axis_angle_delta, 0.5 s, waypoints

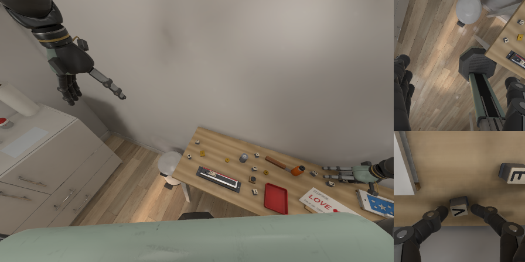R 312 -793 26, 10 -6 -99, 38 92 -2, 31, tips 0 -25 145, 23 103 129, 0 24 147, -23 103 129. L 489 298 464, 0 0 -100, 0 -100 0, 126, tips 0 76 145, 23 -74 147, 0 -74 147, -23 -74 147. Base. Camera 129 -6 727, 61 -3 -79, -4 -100 0

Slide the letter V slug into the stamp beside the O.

right position: 0.0 0.1 0.0; gripper: 1.7; thumb: 0.0 0.8 0.0; index: 0.0 0.0 0.0; middle: 0.0 -0.9 0.0; ring: 0.0 0.0 0.1
left position: 0.0 0.0 0.0; rotation: -0.71 -0.71 0.07 0.1
base: 0.0 0.0 0.0
